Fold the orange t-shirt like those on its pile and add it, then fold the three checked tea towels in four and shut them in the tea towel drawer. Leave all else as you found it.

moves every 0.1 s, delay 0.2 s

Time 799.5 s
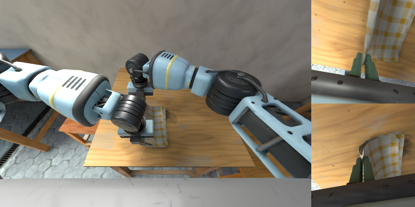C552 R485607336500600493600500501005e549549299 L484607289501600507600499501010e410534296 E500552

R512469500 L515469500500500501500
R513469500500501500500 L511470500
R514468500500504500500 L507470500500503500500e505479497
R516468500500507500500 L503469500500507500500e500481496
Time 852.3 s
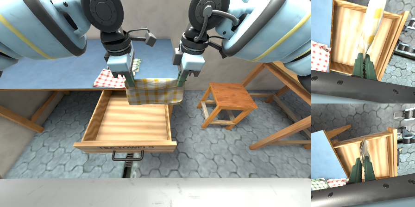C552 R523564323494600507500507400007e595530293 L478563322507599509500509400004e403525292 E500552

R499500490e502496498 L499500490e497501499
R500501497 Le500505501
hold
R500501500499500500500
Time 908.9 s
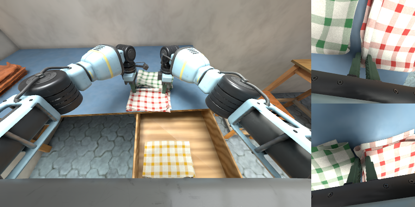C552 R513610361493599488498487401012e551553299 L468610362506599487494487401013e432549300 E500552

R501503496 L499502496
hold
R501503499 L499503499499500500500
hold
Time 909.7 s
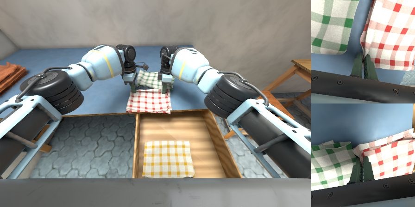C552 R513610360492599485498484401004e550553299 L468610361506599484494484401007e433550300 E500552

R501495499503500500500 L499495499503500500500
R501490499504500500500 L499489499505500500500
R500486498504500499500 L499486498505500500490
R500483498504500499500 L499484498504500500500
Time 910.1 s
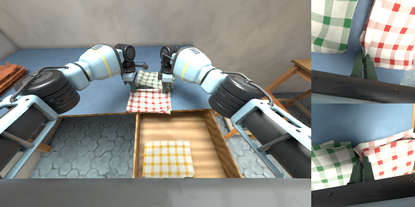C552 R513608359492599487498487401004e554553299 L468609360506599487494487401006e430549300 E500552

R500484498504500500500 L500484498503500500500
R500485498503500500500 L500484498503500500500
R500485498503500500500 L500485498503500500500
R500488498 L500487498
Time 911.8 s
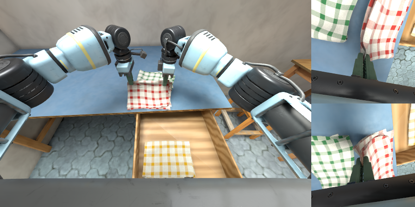C552 R513589355493600499497499400004e568547300 L468589356507600498495498400004e416540298 E500552

R500472487 L500472488
R501472486 L500472486
R501473485e509480499 L500473485
R501478484499499500500e513478497 L501479483499500500500
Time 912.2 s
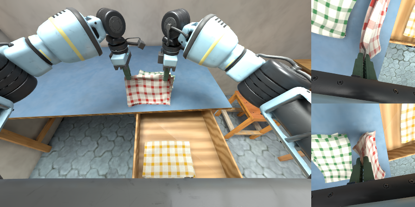C552 R513577350493600501496501400004e571543300 L468577351507600500497500400004e411534297 E500552

R503484482e514481497 L503484482
R506490480498499500500e517485496 L506490479498499500500
R510491478497499500500e521484494 L509492476497498500500
R513493476497499500500e525484492 L513494473497498500500
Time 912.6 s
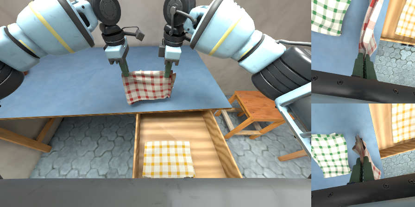C552 R513568343493600500497500400004e576535299 L468568344507600500497500400004e408530295 E500552

R515494475497499501500e525487492 L516494472497499500500
R517497474496498500500e525492492 L516497472497499500500
R516497475497498500500 L516497472497499500500
R515499474496499500500e522493491 L515499472496499500500e504498502
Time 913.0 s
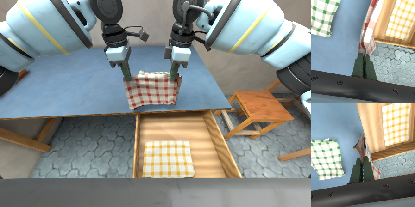C552 R518566333493600496499496400004e586529297 L473566333507600496499496400004e407529295 E500552

R514498475496499500500e520491490 L514498473496499500500e503496500
R514500475496499500500e519492490 L514501473495499500500e504499501
R514502475496499500500e518493490 L514502473495499500500
R514502475495499500500e518496490 L514502473495499500500
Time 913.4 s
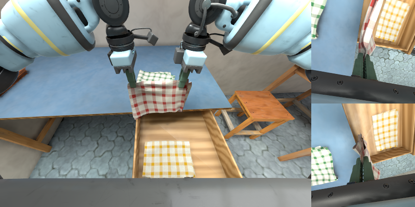C552 R525564321493599491501491400004e595525292 L480564321507599491501491400004e408528295 E500552

R514502475495499499500e517500491 L513502474496499500500
R511501480496499499500 L511502479497499500500
R507502487 L507502485497499500500
R504502494 L503502493
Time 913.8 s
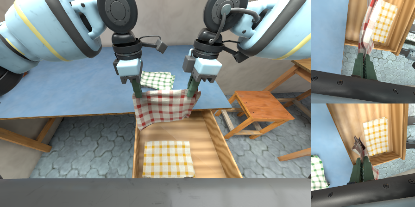C552 R531565310493599485502485401004e603524288 L486565310507599485503485401004e410528296 E500552

R501500498499500500500
hold
hold
hold
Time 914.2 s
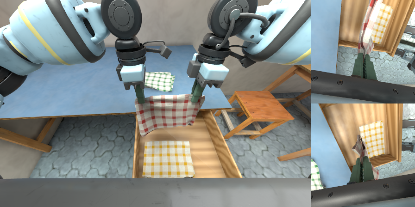C552 R533566307494598483502483401004e605525287 L488566306507598483503482402004e411529296 E500552

hold
hold
hold
hold
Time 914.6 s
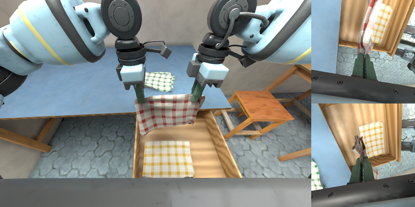C552 R533566307494598483502483402004e605525287 L488566306507598483503482402004e411529296 E500552

hold
hold
hold
hold
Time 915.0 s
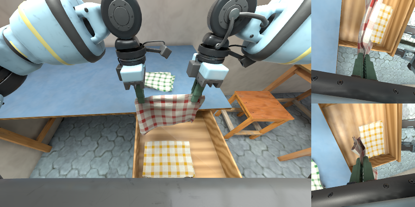C552 R533566307494598483502483402004e605525287 L488566306507598483503482402004e411529296 E500552

hold
hold
hold
hold
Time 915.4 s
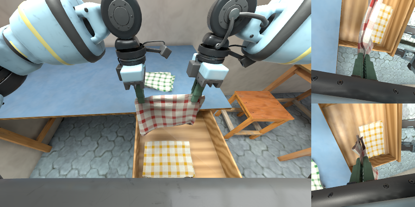C552 R533566307494598483502483402004e605525287 L488566306507598483503482402004e411529296 E500552

hold
hold
hold
hold
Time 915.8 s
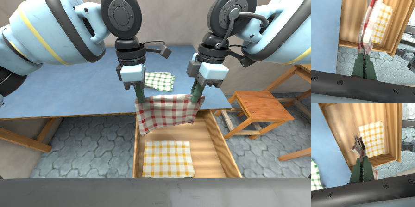C552 R533566307494598483502483402004e605525287 L488566306507598483503482402004e411529296 E500552

hold
hold
hold
hold
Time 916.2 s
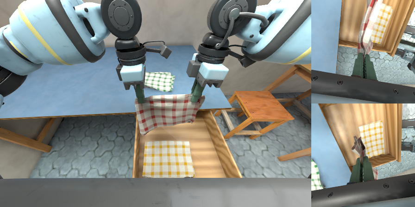C552 R533566307494598483502483402004e605525287 L488566306507598483503482402004e411529296 E500552

hold
hold
hold
hold
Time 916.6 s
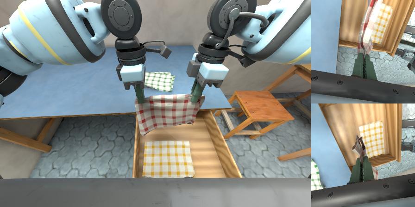C552 R533566307494598483502483402004e605525287 L488566306507598483503482402004e411529296 E500552

hold
R501501494499500500500 L501501494499500500500
R502503487498499500500 L502502487498500500500
R503505481497499500500 L502504480496500500500
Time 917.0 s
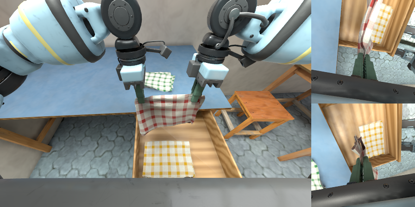C552 R533566307494598483502483402004e605525287 L488566306507598483503482402004e411529296 E500552

R503506477495500500500 L502506476495500499500
R502507475495500500500 L503508474495500499500
R502508476495499500500 L502508475495500500500
R503509477495499500500 L502509475495499500500
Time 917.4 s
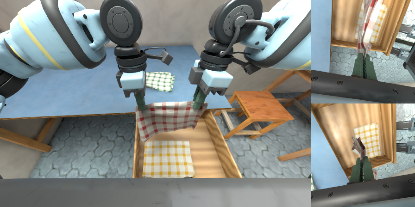C552 R533568299494597478503478402004e608526286 L488568298508597478503478403004e411531296 E500552

R503510477495500500500 L503510476495499500500
R502510477495500499500 L502510477495500500500e498505500
R502510478495499499500 L502511477495500500500
R502511479495499500500 L501512478495500500500
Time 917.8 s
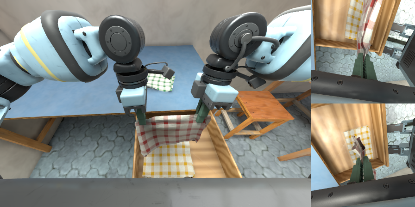C552 R534572289494596472504472404004e611529284 L489572287508596472504471404004e410535296 E500552

R502512480495500500500e505504497 L502512479495500500500
R502513480495500500500e504502497 L502512480495500500500
R502512480495500500500e503499497 L502512480495500499500
R502513481495500500500e503495497 L501513480495500499500
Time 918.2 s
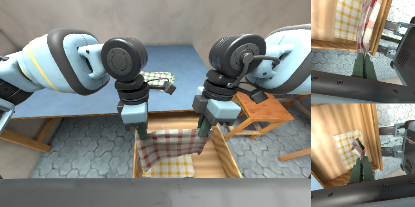C552 R535576280495593465504465406004e612531283 L490576278508593465504465406004e410538296 E500552

R501513481496500500500e502492497 L501514480496500500500
R501515481e501490497 L500516480497500500500
R502517480498499500500e499490498 L501517480498500500500
R502518481498500500500e500490498 L501518480498500500500
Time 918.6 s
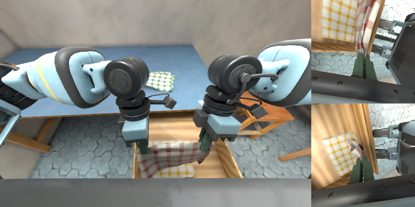C552 R536582271495591458504459409004e614529282 L491582269509591459504459409004e410542296 E500552

R501519482498500500500e497489500 L501519481498500500500
R501520484498500499500e494493503 L500520484498500500500
R501521486498500499500e495499504 L500521487498500500500
R501521491498500500500e495505504 L500521491498500500500
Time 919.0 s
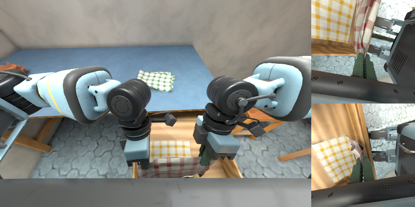C552 R536590263495590456505456410004e613525281 L491590261509590457503456410004e411548296 E500552

R501521496e497509504 L500521496498500500500
R500522503e496509505 L500522503500500500500
R499523508502500500500e496510506 L499523508
R499521513503500500500e497509505 L499521512502500500500
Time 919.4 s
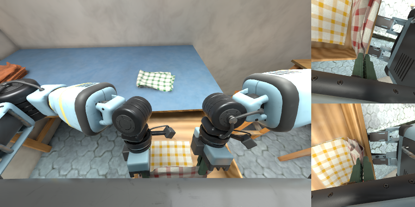C552 R536599259495588453504453412004e612526283 L491599257509588454503454411004e411554296 E500552

R499517516503500500500 L499517516503500500500
R499513519502500500500 L499513520503500500500
R499510522502500500500 L499511523
R499511524503500500500 L499511523502500500500
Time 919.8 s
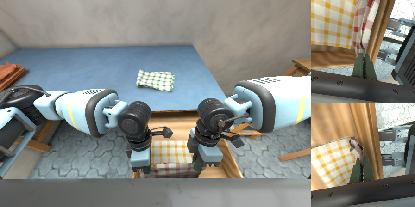C552 R536607263495590456504456410004e610529285 L491607261509590456503456410004e410557294 E500552

R499512523503500500500 L499511523503500501500e498499499
R499512522503500500500 L499512522503500501500e500498500
R499513521503500500500 L499514521503500500500
R499515520502500500500 L499516520503500500500
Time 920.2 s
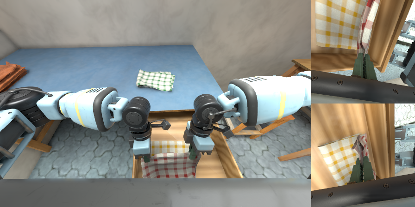C552 R536612273495591459504459409004e608532287 L491612271509591459504459409004e409558294 E500552

R499515520503500501500 L499515520
R499517519503500500500 L499516519502500500500
R499517518503500500500 L499517518503500500500
R499517517503500500500 L499517518503500500500
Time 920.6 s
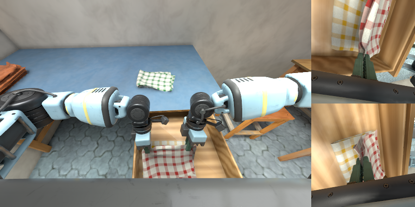C552 R535618282495592462505462407004e606535288 L491618280509592463504462407004e410560294 E500552

R499518517503500500500 L499517517503500500500
R499518517503500500500 L499518516503500500500
R499518517 L499519516503500500500
R499518517503500500500 L499518517503499500500e505503500
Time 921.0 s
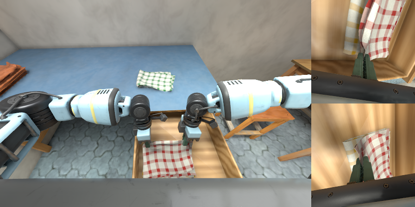C552 R535626290495594466505466406004e603539290 L490626288509594466503466406004e411563293 E500552

R499518516503500501500 L499517517
R499514513 L499514513502500501500
R499510509501500500500 L500511508
R500504505 L500505505501500500500
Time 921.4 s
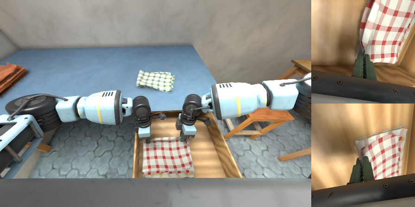C552 R534634297494595469505469405004e600544292 L490634295509595470504469405004e413565293 E500552

R500502501501500500500
hold
R500500500
hold
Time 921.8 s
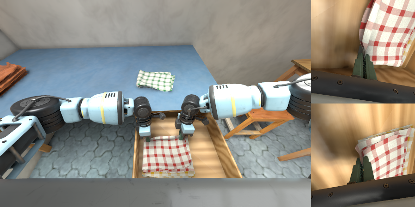C552 R534637300494595470505471405004e599546292 L490637298509595471504470405004e414566293 E500552

hold
R500499500
hold
hold
hold
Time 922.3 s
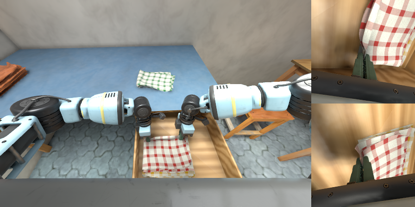C552 R534637300494595470505471405004e599546292 L490637297509595471504470405004e414566293 E500552

R501499497500500500514 L500499497500500500514
R501498494 L500498494
hold
L501499499501500500500
R500499503503500500500 L500498503503500500503
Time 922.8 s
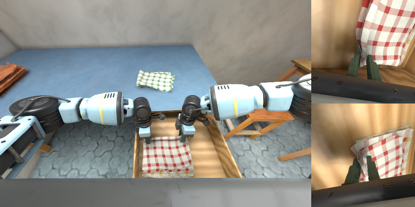C552 R534636298494595470505471405018e599545292 L490636296509595471504471405018e413566293 E500552

R500497507506500500506 L500497506506500500506
R499493510509501500500 L499494510509500501500
R499491512511501500504 L499491512511500501504
R500488511511500501500 L500487511511500501500
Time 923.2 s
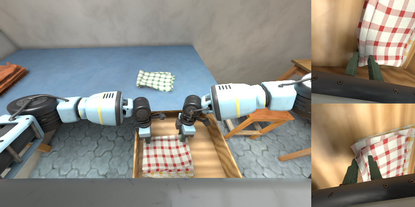C552 R534635300494597476505476403024e600544292 L490635298508597477504477403024e413565293 E500552

R500485509510500501500e504482498 L500485509510500500500
R501481504508500500500e505483497 L500481505508500500500
R500478501506500500504e506485496 L499478501506500500504
R500476500505500500500e507485495 L500477500505500501500
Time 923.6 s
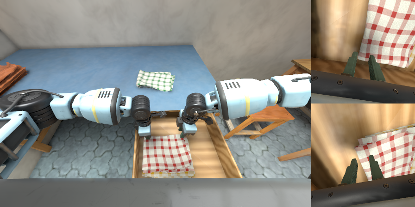C552 R534629304493599492504492400028e601538291 L489629302508599492504492400028e411561294 E500552

R500476500505500500500e504484496 L500476500505500500500
R499476501504500500500 L500476500504500500500e498483503
R499478501503500500500 L498478501503500501500
R497476504503500500500 L498476504503500500500
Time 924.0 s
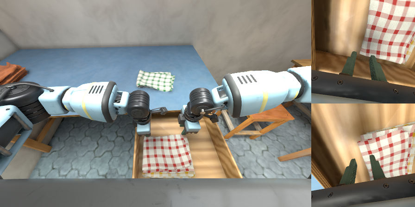C552 R534619304493600499504500400032e604530289 L489619302507600500504500400032e410554295 E500552

R496479504502500500503 L496478504503500500504
R493478505503500500500 L493478505503500500500
R492479505503500500503 L493479506502500500500
R494483505 L494484505502500500500
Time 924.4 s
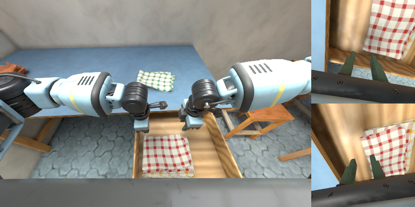C552 R533609306493600504504504400035e605525287 L488609303507600505505505400036e408548295 E500552

R496489504501500500500 L496488505
R498494503
R499498501 L499498501
hold
